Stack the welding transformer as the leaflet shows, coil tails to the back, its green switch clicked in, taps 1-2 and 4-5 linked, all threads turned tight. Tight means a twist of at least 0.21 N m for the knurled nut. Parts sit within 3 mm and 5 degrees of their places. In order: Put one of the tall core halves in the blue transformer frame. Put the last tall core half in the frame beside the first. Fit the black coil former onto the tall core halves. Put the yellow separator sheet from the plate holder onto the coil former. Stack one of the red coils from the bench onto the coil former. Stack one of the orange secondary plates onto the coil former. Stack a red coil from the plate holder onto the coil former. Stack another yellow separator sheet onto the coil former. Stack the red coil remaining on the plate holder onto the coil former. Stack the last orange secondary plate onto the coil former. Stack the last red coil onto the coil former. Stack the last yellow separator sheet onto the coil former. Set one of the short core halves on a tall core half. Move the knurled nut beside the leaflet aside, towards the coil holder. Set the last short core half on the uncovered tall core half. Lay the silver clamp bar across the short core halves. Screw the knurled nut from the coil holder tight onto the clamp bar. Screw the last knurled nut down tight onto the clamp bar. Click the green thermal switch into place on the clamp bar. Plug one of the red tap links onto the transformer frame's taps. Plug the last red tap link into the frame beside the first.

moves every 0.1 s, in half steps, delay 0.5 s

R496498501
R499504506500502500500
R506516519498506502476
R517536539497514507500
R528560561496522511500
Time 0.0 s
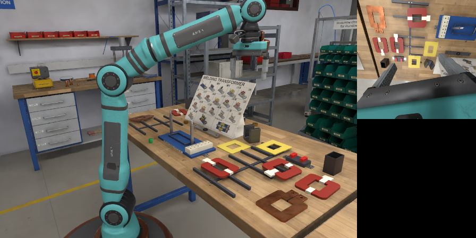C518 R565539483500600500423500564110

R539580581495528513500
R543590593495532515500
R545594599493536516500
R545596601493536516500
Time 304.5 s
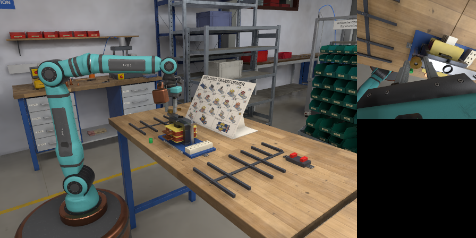C518 R489590556500600500597501475036

R496496499500360500500
R498496500500360500500
R498498500500360498500
R498498500500360498500
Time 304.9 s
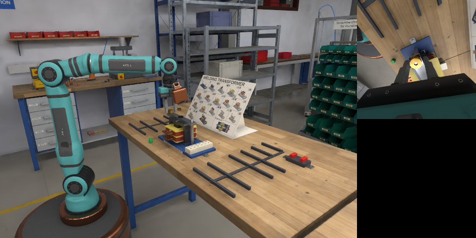C518 R489591556500600500584500555036

R498498498500360500500
R498498498500360500500
R498498498500358500500
R496496501500358500500
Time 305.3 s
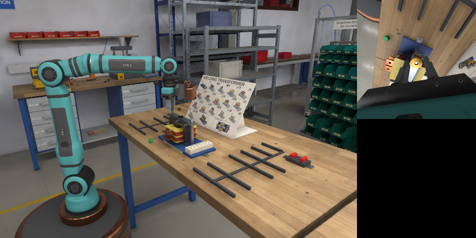C518 R489590556500600500516500599036

R496496501500358500500
R496496501500360502500
R498498498500360502500
R498498498500360500500
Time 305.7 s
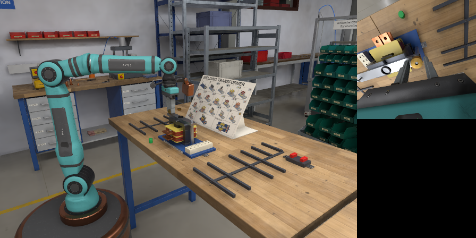C518 R489591556500600499438501578036

R498498500500360500500
R496498501500362500500
R498498500500378500500
R498498498500400500500
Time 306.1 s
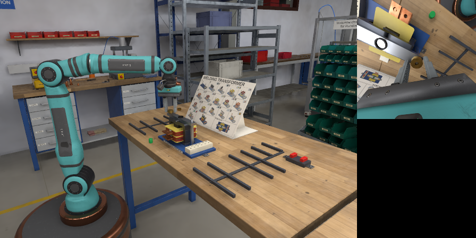C518 R489590556500600500400500506036

R498496498500438500500
R496496501498470500500
hold
R498498500500500500464
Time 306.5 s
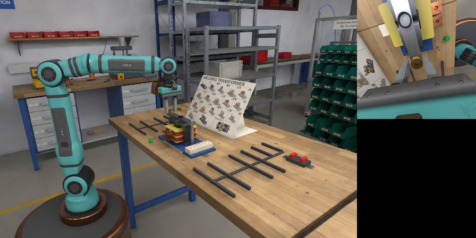C518 R489591556500600500428501431036

R498498498500500500500
hold
hold
R498498500500504500500
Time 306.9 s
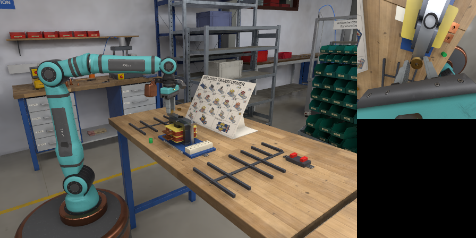C518 R489590556500600500457500410036

R498498500500518500500
R498498500500540500500
R498498500500576500500
R498498500500608500500
